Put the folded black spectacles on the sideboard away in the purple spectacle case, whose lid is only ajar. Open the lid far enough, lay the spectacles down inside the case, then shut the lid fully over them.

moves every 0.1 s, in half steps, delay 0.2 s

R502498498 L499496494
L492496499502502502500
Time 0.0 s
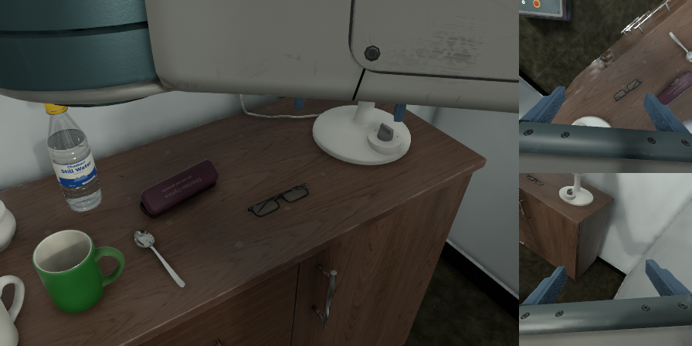C540 R725582413428550549538470587110e739580302 L530578374500600500402500521110e486511296

L481494510504502503500
L457490529509504509500
L430488551514508512500
L403486566516512518500
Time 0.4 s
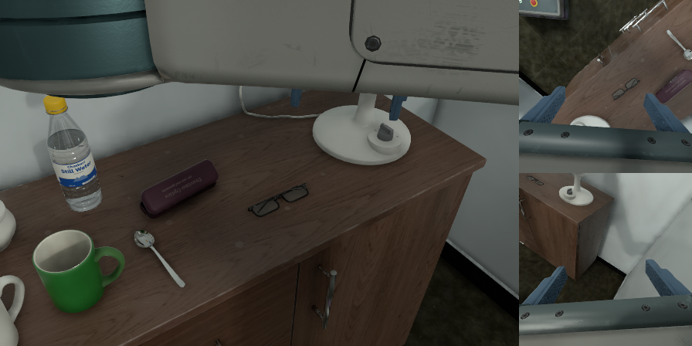C540 R725582413428550549538470587110e739580302 L528578376498600502403498523110e486513296

L389486576517512522500
L382486575515512524500
L378486572511514527500
L373490564506514530500
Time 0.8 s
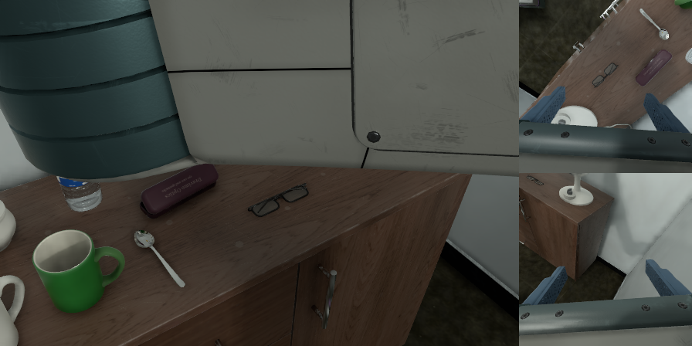C540 R725582413428550549538470587110e739580303 L510576389488599511405485528110e488524296

L370494556502514530500
L369500549494514531500
L370508540486516532500
L383516531477518529500
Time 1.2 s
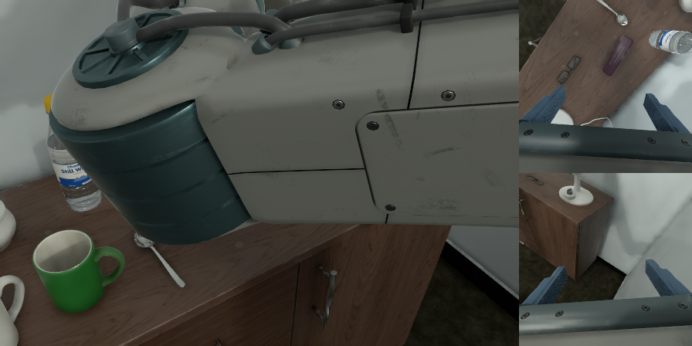C540 R725582413428550549538470587110e739580302 L489575399474595514411470536110e494537302

L400524521469520526500
L425528511462520521500
L446528505460520517500
L468526502459522511500
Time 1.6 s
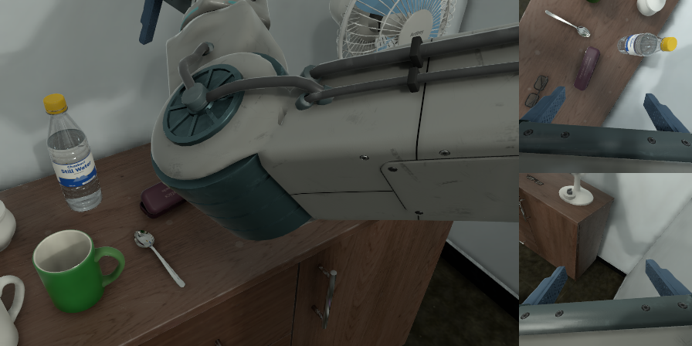C540 R725582413429550549538470587110e739580302 L470579404462592503421465550110e504548314

L482524500459522507500
R501496496 L496522499456522503500
L506518499458522501500
L514514500458524499500
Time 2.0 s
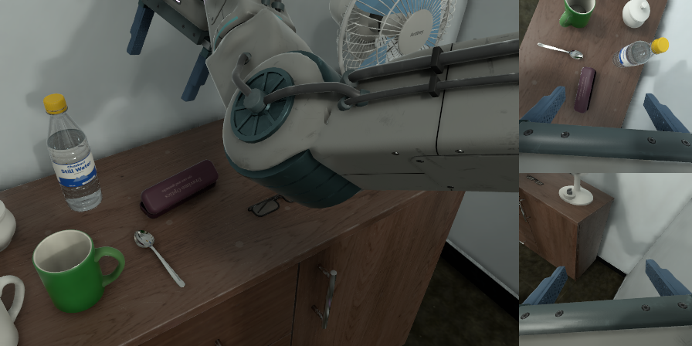C540 R725582413429550549538470587110e739580302 L466584405457589486429476566110e514551326

L520510501460524499500
L520508501466520498500
L516504500476514499500
L510500499484508498500
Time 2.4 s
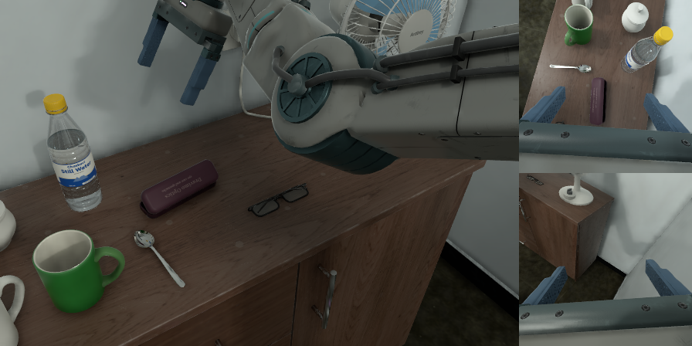C540 R725582413428550549538470587110e739580302 L468587405455585472439494579110e522552335

L506498497492504499500
hold
hold
hold
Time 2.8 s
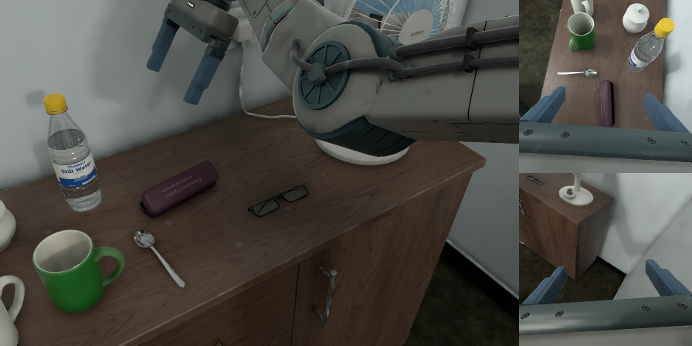C540 R725582413428550549538470587110e739580302 L469588406455583467442500581110e525551339

hold
L503496496
L503494494
L503492494
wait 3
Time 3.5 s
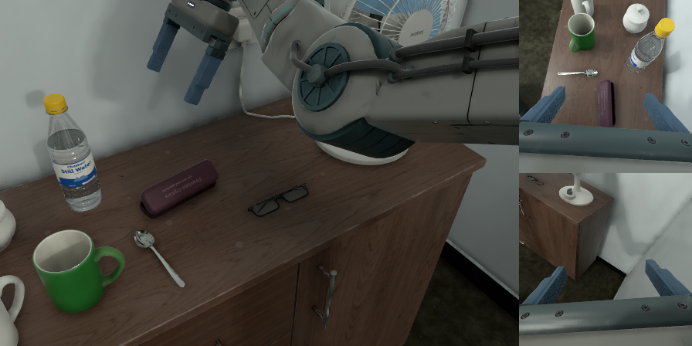C540 R725582413428550549538470587110e739580302 L470587405455583467442500581110e525551338

L501496496
R502502498 L501500496
R502512498e499512504 L501510496e504512503
R501526496e499526504 L501524496e504528503
R501540496e499542504 L504540498e505544505
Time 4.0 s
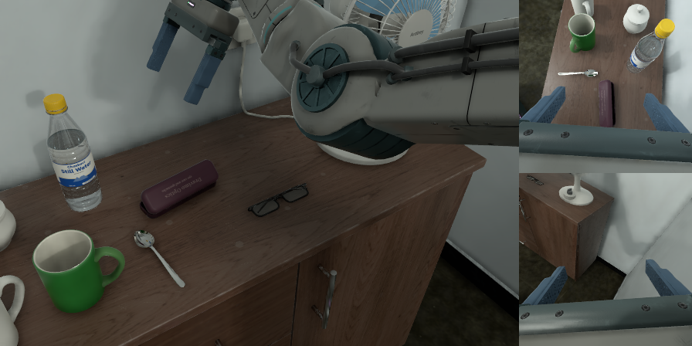C540 R725583413428550549538469587110e739581302 L469588405455583467442500581110e525552338

R502552498e498550502 L502552498e505552505
R502564498e498554502 L502562498e507556505
R502562498e498554502 L502560498e504556503
R502558498e498554502 L501556496e504554503
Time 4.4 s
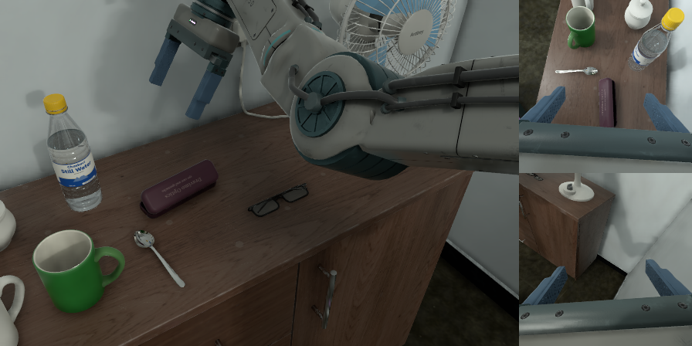C540 R725591413428550549538470587110e739589302 L469596405455583467442500581110e525560338

R502552498e499552504 L501550496e504554503
R502552498e499552504 L501550496e505554505
R502552498e499552504 L502550498e505554505
R502552498e499552504 L502550498e505554505
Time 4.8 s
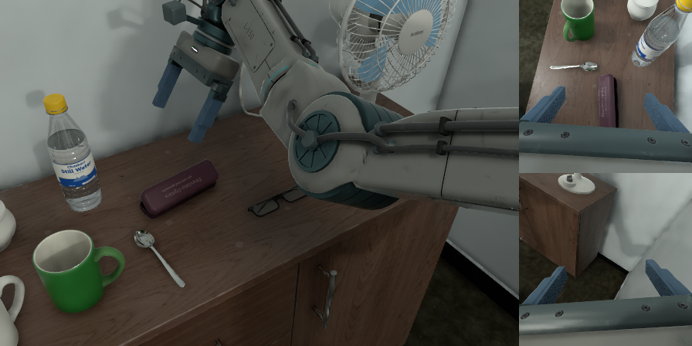C540 R725601412428550549538470587110e738598302 L469606405455583467442500581110e525569338

R502554498e498554502 L502552498e505554505
R500552498e499554504 L502552498e504554503
R500552498e499554504 L501552496e504554503
R500552498e498554502 L502552498e504554503
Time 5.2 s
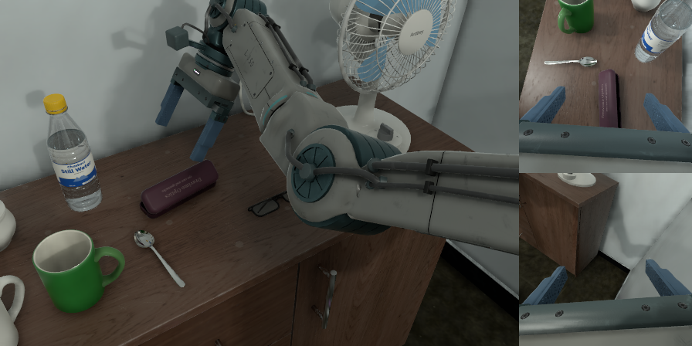C540 R725611413428550549538470587110e738607302 L469616405455583467442500581110e525578338

R502552498e500554502 L502550498e504554503
R502552498e500554504 L502550498e504554503
R502546498e500552504 L504542498e502554504
R502534498e501544506 L501532496e502546504
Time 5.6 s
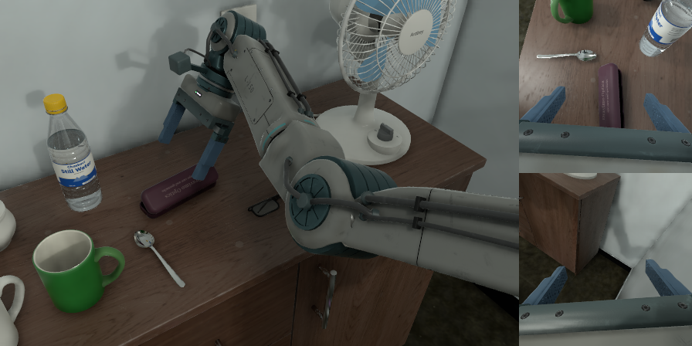C540 R725620413428550549538470587110e738617302 L469625405455583467442500581110e525588338

R501518496 L501518496
R501506496
hold
hold
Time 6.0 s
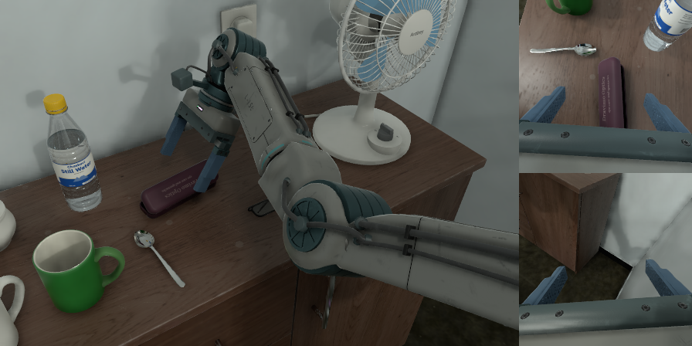C540 R725624413428550549538470587110e739623302 L470630405455583467442500581110e525594338

hold
hold
L502506498
L504516498
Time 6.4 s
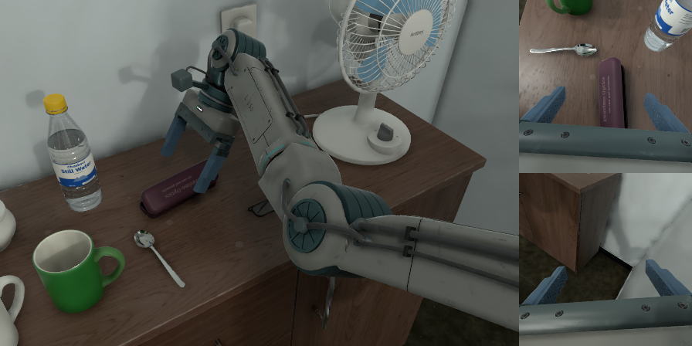C540 R725624412428550549538470587110e739623302 L470630405455583467442500581110e525594338

L506536497
L506554499
L508566499
L508566497
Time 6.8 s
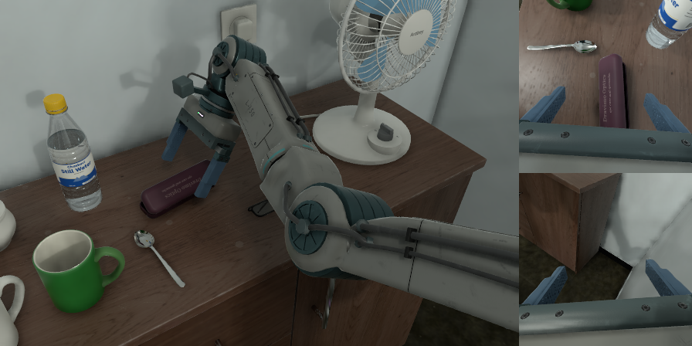C540 R725624412428550549538470587110e739623302 L470635405455583467442500581110e526595338

L509552495
L509536491
L511518489502502500500
L512506486502506500500
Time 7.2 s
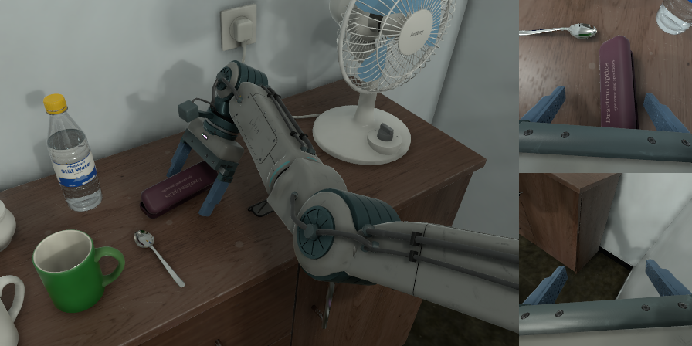C540 R725624413428550549538470587110e739623302 L471645405455583467441500581110e528598338

L512498480500512500500
L515496476500518500500
L516496470500522500500
L518496466500526500500
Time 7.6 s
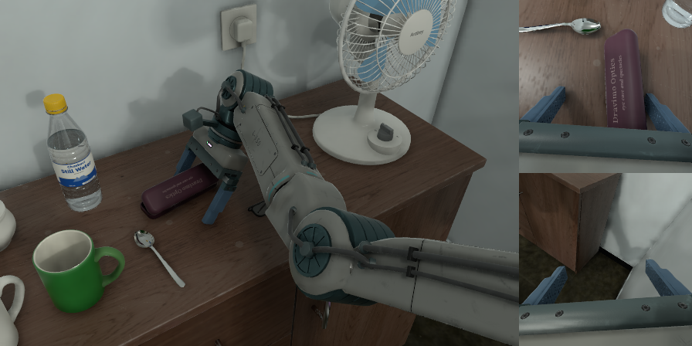C540 R725624412428550549538470587110e739623302 L473646403453583470446500584110e525602332

L517498462500526500500
L515498462500528500500
L512496466500524500500
L511494472500520500500
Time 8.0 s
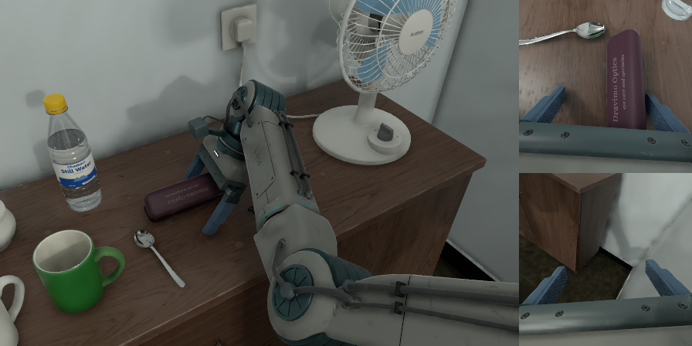C540 R725624412428550549538470587110e739623302 L476646397449583478460500591110e519606320

L506480485
L501462496
L499430504
L499412508498500500500
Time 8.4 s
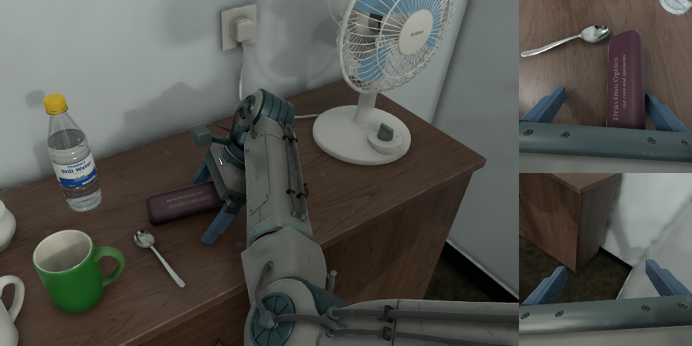C540 R725624412428550549538470587110e739623302 L477644394447583482468499595110e514606314

L498416514492500503500
L493438523485502506480
L492466533477502507500
L491484541471502510460
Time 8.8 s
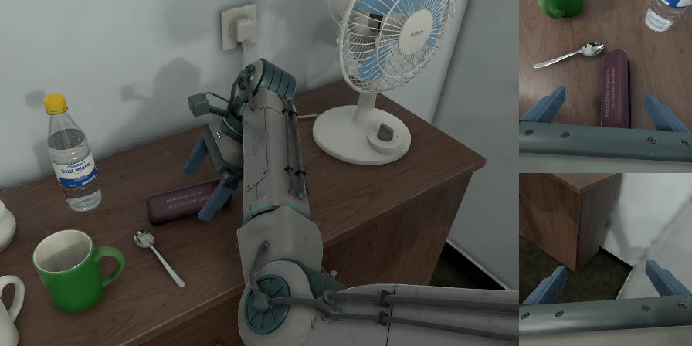C540 R725624412428550549538469587110e739623302 L476631397446581480468503595110e515602319

L492494545469502512460
L492496545467504512460
L491494543467504512470
L493494541469504512460
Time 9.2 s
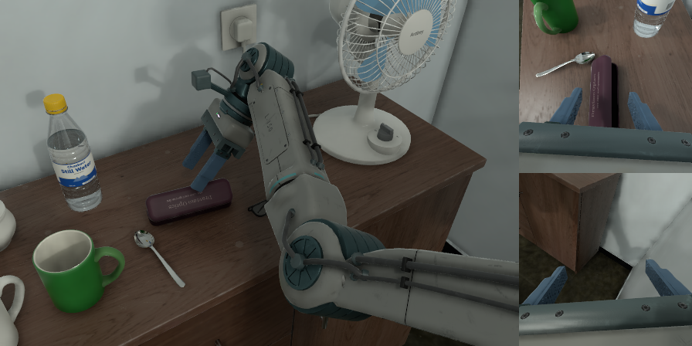C540 R725625413429550549538470587110e739623302 L474630404442574467468517593043e527601335

L496494533477504511466
L499496524483504508500
hold
hold
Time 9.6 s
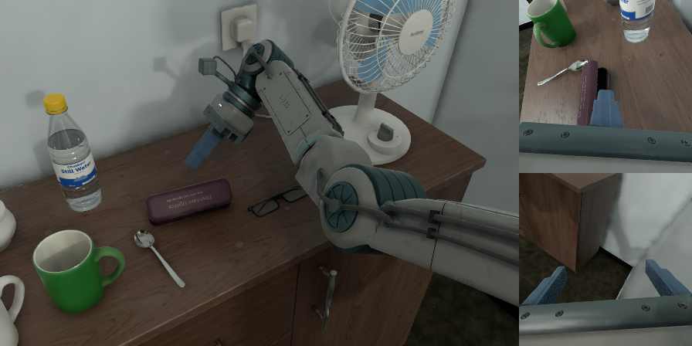C540 R725625413428550549538470587110e739623302 L472630411437565457469529590000e537592348

hold
hold
hold
L503502496
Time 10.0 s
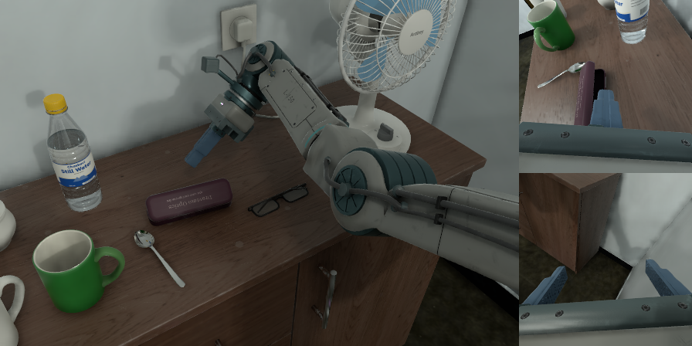C540 R725624412428550549538470587110e739623302 L472630411436564456469531590000e539591350

L503512492500498500500
L504528487500496500500
L504542481500494500500
L507548479500492500500
L507546477
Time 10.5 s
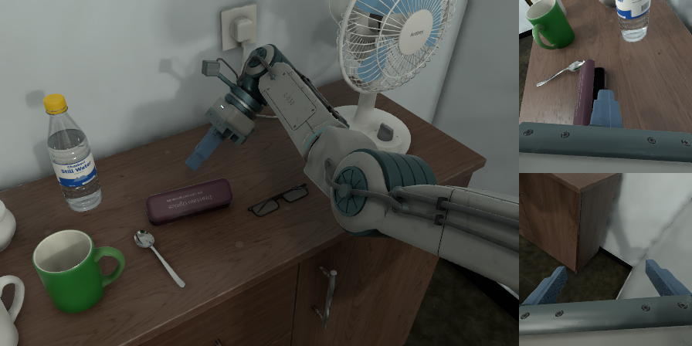C540 R725624412428550549538470587110e739623302 L473633411437564456468531590000e539591350

L507536479
L506526481
L504514487
L503508492
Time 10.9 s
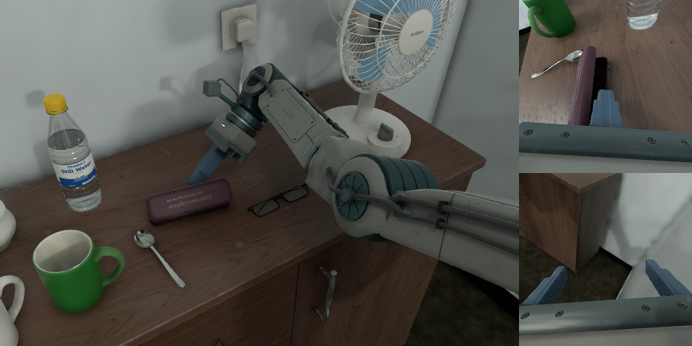C540 R725624413428550549538470587110e739623302 L473641408438563454465531589000e539594348

L503502494
hold
hold
hold
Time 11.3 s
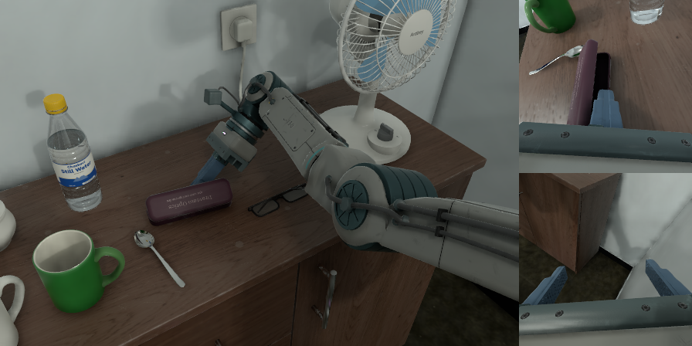C540 R725624412428550549538470587110e739623302 L474642407438563454465531589000e539595348

L501500496508498503500
L501502494519498508500
L503502490532500512500
L504502485538500513510
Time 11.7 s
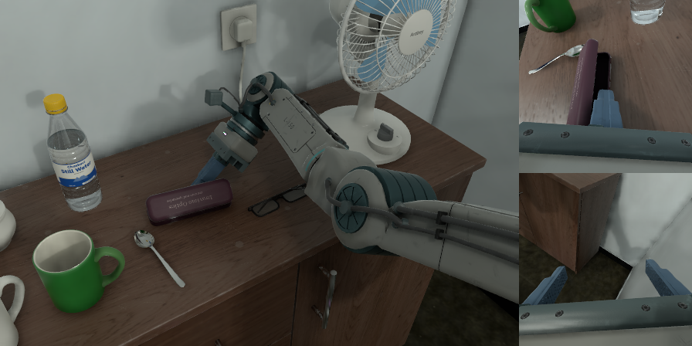C540 R725625412428550549538470587110e739623302 L474643407437564456464527590000e538597346

L504504483542500515509
L506504481544500517516
L506506483542500515500
L508508485538500513522
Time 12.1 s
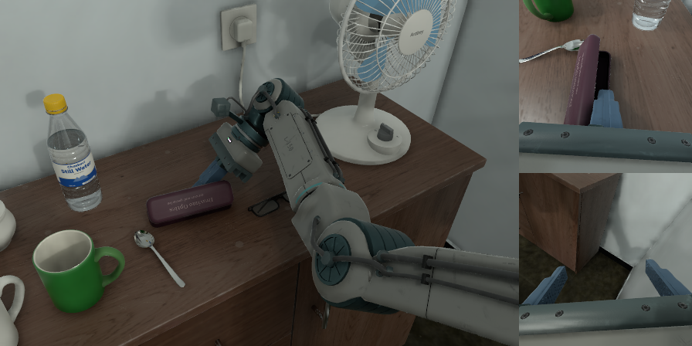C540 R725624412428550549538470587110e739623302 L474643405431566471463502593001e531608332

L505508489530500510500
L503506494523500507500
hold
L501502496506500501500
